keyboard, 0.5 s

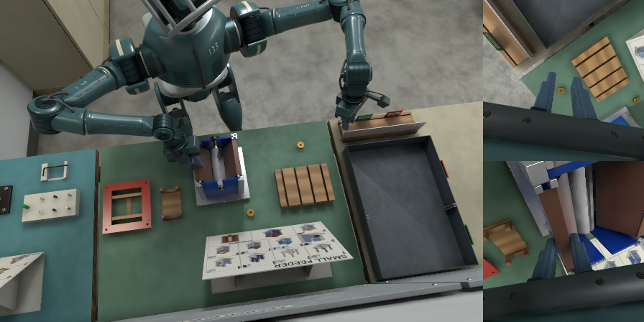R -155 1027 375, 33 92 -21, 94 -30 14, 21. L 339 935 485, 16 97 -18, -64 -4 -77, 24. Base. Camera 1209, 0 93 36, 100 0 0

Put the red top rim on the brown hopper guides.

R> a1 r6 w1 z17
